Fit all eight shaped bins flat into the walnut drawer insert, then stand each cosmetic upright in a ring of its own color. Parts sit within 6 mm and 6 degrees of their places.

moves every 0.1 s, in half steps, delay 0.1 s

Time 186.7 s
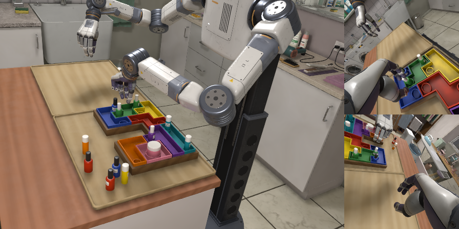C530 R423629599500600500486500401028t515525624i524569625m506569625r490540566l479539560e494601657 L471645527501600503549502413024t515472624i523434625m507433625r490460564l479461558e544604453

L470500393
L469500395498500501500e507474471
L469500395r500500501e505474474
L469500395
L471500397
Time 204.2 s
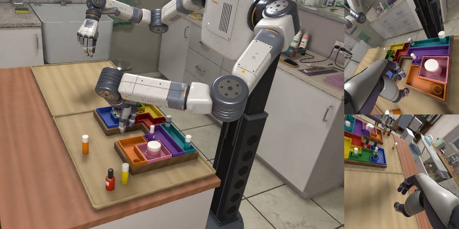C530 R423629599500600500486500401028t515525624i524569625m506569625r490540566l479539560e494601657 L477645477498600501473501404029t515475624i524432625m507431625r490460566l479461559e546591440

L514504396498500500500e511480480
L514512405
L511518416499500498500
L506532444
L503542474498500500500
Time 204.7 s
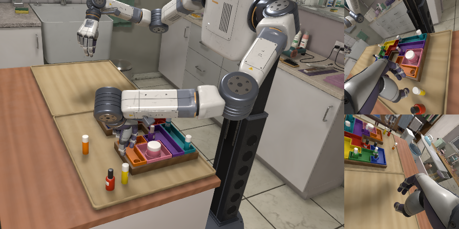C530 R423629599500600500486500401028t515525624i524569625m506569625r490540566l479539560e494601657 L481648450499600501473501404029t515475624i524432625m507431625r490460566l479461559e549587436

L501530494
L500510500
hold
hold
L500514502
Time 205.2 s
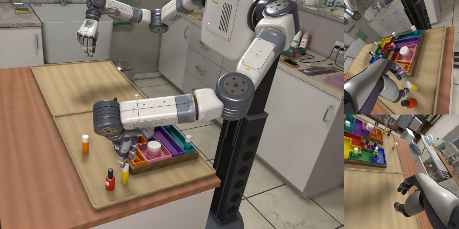C530 R423629599500600500486500401028t515525624i524569625m506569625r490540566l479539560e494601657 L481653447500600500473500404029t515475624i524432625m507431625r490460566l479461559e548588438

L498526501
L500532502500502498500
L500530500
L500520500
hold
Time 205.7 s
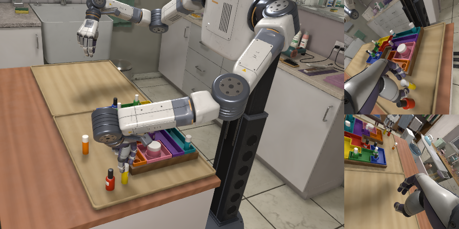C530 R423629599500600500486500401028t515525624i524569625m506569625r490540566l479539560e494601657 L481659447501600500472500404029t515475624i524432625m507431625r490460566l479461559e545590440

hold
hold
Lt500495500i500504500m500505500
hold
Lt500495500i500504500m500505500
Lt500496500i500504500m500505500
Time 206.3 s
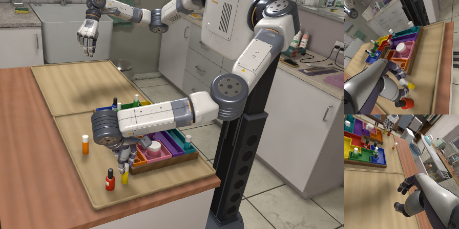C530 R423629599500600500486500401028t515525624i524569625m506569625r490540566l479539560e494601657 L481660447500600500472500404025t515473624i524433625m507434625r490460566l479461559e545590441

Lt500496500i500504500m500505500
Lt500496500i500504500m500505500
Lt500501500i500505500m499500500
Lt500496499i499501500m499502499
Lt501490497i499503499m499504498r500500498l500500499
